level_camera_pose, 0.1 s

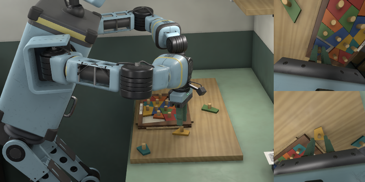R 124 723 1521, -1 100 0, -43 0 -90, 30. L 135 723 1809, 0 100 0, -100 0 -9, 13. Base. Camera 799, -2 37 93, 100 6 0
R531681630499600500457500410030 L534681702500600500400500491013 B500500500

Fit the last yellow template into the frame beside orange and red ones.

L534683702500600500400500492006
